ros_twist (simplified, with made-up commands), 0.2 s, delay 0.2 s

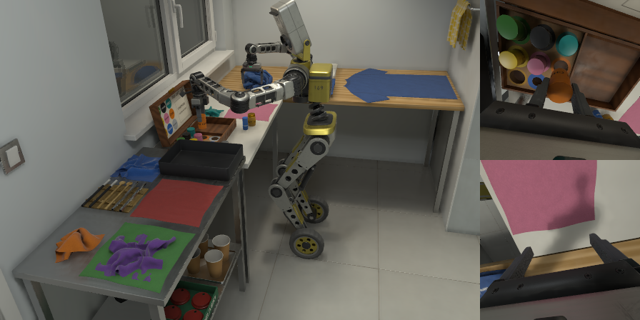R 386 -320 142, 0 0 -100, 100 0 0, 110. L 507 303 147, 0 0 -100, 0 -100 0, 41. Base. Camera -242 2148 959, 25 -84 -48, -96 -26 -5

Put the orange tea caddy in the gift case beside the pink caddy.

right_twist: {linear: {x: 0.000, y: 0.000, z: 0.000}, angular: {x: 0.00, y: 0.00, z: 0.00}}
right_gripper: {position: 0.110}
left_twist: {linear: {x: 0.006, y: -0.004, z: -0.081}, angular: {x: 0.00, y: 0.00, z: 0.00}}
left_gripper: {position: 0.032}
cmd_vel: {linear: {x: 0.000, y: 0.000}, angular: {z: 0.00}}
